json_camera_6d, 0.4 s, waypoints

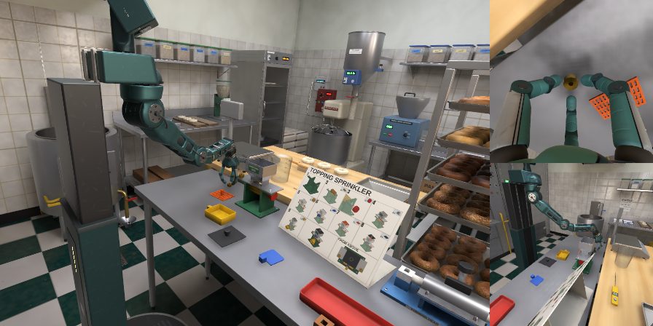R -86 104 1548, -6 95 31, -30 28 -91, 38, tips 0 -27 152, 24 14 153, -24 14 152. Base. Camera 634, 6 -95 -32
{"arm": {"position": [-0.086, 0.104, 1.548], "rotation": [0.953, 0.150, -0.262, -0.296, 0.282, -0.913], "gripper": 0.038, "thumb": [0.000, -0.027, 0.152], "index": [0.024, 0.014, 0.153], "middle": [-0.024, 0.014, 0.152]}, "base": [0.000, 0.000, 0.000]}

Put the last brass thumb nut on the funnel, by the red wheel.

{"arm": {"position": [-0.087, 0.121, 1.555], "rotation": [0.953, 0.149, -0.262, -0.295, 0.284, -0.912], "gripper": 0.038, "thumb": [0.000, -0.027, 0.152], "index": [0.023, 0.014, 0.153], "middle": [-0.024, 0.014, 0.153]}, "base": [0.000, 0.000, 0.000]}
